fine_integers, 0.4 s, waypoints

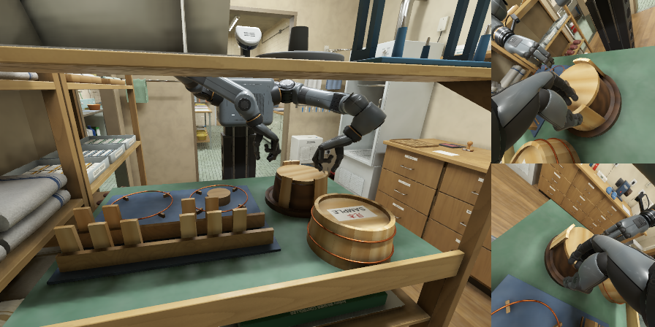R 452 -14 977, 0 -12 -99, 6 99 -12, 29, tips 17 24 124, 26 69 125, 6 69 124, -13 41 67. L 556 200 954, 0 -3 -100, 58 82 -3, 28, tips 16 -25 123, 26 -69 125, 6 -69 125, -13 -40 67. Base. Camera 1245 -277 1227, -92 22 -32, 23 97 1
45172,-1351,97691,912,31313,-1934,2857,1704,2439,12399,2556,6948,12498,560,6944,12437,-1313,4052,6675,55567,20039,95387,9454,29882,-499,2825,1624,-2458,12339,2554,-6921,12495,560,-6945,12455,-1311,-4033,6665,0,0,0

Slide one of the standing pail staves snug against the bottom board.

42920,3502,97560,8066,30804,-2661,2907,1716,2451,12400,2572,6954,12497,560,6954,12434,-1317,4053,6689,55808,20372,96199,9461,29889,-494,2872,1635,-2380,12340,2574,-7001,12498,560,-6963,12456,-1325,-4023,6620,1,1,6
